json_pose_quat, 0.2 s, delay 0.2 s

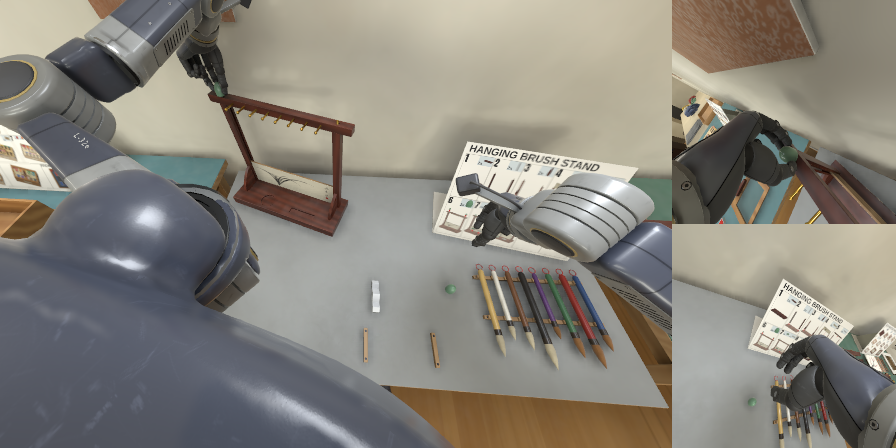R 443 -79 280, -1 0 -100, 100 0 -1, 28, tips 15 25 125, 24 68 126, 6 68 126, -10 40 66, -22 39 60. L 441 642 371, 0 1 -100, -10 -99 -1, 24, tips 15 -27 125, 24 -66 126, 6 -66 126, -10 -40 65, -22 -39 59. Base. Head 34 57. Camera 92 40 674, 45 30 -84, 55 -83 0
{"right": {"position": [0.443, -0.079, 0.280], "rotation": [0.004, -0.707, -0.707, 0.002], "gripper": 0.028, "thumb": [0.015, 0.025, 0.125], "index": [0.024, 0.068, 0.126], "middle": [0.006, 0.068, 0.126], "ring": [-0.010, 0.040, 0.066], "little": [-0.022, 0.039, 0.060]}, "left": {"position": [0.441, 0.642, 0.371], "rotation": [0.005, -0.999, 0.051, 0.000], "gripper": 0.024, "thumb": [0.015, -0.027, 0.125], "index": [0.024, -0.066, 0.126], "middle": [0.006, -0.066, 0.126], "ring": [-0.010, -0.040, 0.065], "little": [-0.022, -0.039, 0.059]}, "base": [0.000, 0.000, 0.000], "head": [0.585, 1.001]}

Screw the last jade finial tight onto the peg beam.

{"right": {"position": [0.443, -0.078, 0.281], "rotation": [0.004, -0.707, -0.708, 0.001], "little": [-0.021, 0.039, 0.060]}, "left": {"position": [0.439, 0.642, 0.370], "rotation": [0.000, -0.999, 0.032, 0.000], "gripper": 0.006, "thumb": [0.016, -0.036, 0.122], "index": [0.024, -0.060, 0.124], "middle": [0.006, -0.060, 0.124], "little": [-0.021, -0.039, 0.059]}, "base": [0.000, 0.000, -0.001]}
